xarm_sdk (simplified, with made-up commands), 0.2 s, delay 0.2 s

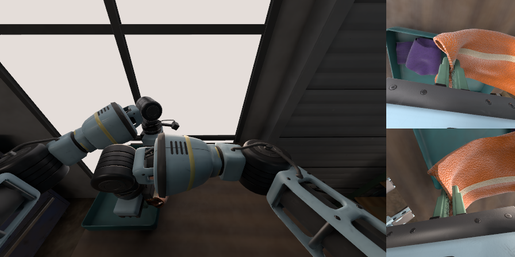R 360 149 131, 11 0 -99, 99 0 11, 8. L 546 152 132, -12 1 -99, -99 0 12, 7. Base. Head 0 38. Camera 187 0 553, 79 0 -61, 0 -100 0
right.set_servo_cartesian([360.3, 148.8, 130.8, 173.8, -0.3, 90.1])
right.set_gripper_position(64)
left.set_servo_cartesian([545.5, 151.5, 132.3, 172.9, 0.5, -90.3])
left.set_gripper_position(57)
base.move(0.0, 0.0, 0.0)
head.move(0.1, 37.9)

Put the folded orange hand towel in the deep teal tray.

right.set_servo_cartesian([360.6, 149.0, 130.7, 173.8, -0.3, 89.9])
right.set_gripper_position(35)
left.set_servo_cartesian([545.9, 151.6, 132.1, 172.9, 0.4, -90.5])
left.set_gripper_position(35)
base.move(-3.1, 58.3, -0.1)
